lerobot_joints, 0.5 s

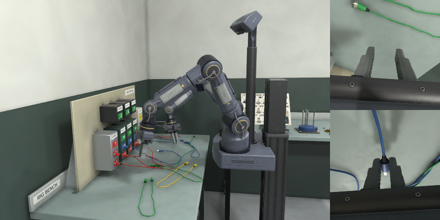R joints 36 52 35 94 -39 62 -117, 439 -236 39, -25 25 -94, -71 -71 0, 13. L joints 27 24 5 94 -30 44 19, 488 426 163, 20 9 -98, -42 91 0, 34. Torso joints 517. Base. Camera 142 1599 574, 19 -97 -16, -98 -19 -2
{"right_j1.pos": 36.3, "right_j2.pos": 51.7, "right_j3.pos": 34.7, "right_j4.pos": 94.1, "right_j5.pos": -39.4, "right_j6.pos": 61.7, "right_j7.pos": -116.6, "right_grip.pos": 12, "left_j1.pos": 26.8, "left_j2.pos": 24.4, "left_j3.pos": 5.3, "left_j4.pos": 94.1, "left_j5.pos": -29.7, "left_j6.pos": 44.4, "left_j7.pos": 18.6, "left_grip.pos": 31, "t1.pos": 516.6, "forward.pos": 0.0, "left.pos": 0.0, "turn_left.pos": 0.0}

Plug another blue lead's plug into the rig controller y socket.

{"right_j1.pos": 34.7, "right_j2.pos": 42.0, "right_j3.pos": 31.5, "right_j4.pos": 100.9, "right_j5.pos": -27.9, "right_j6.pos": 46.9, "right_j7.pos": -83.9, "right_grip.pos": 0, "left_j1.pos": 26.8, "left_j2.pos": 24.5, "left_j3.pos": 5.3, "left_j4.pos": 94.0, "left_j5.pos": -29.7, "left_j6.pos": 44.4, "left_j7.pos": 18.7, "left_grip.pos": 31, "t1.pos": 516.6, "forward.pos": 0.1, "left.pos": 0.0, "turn_left.pos": 0.0}
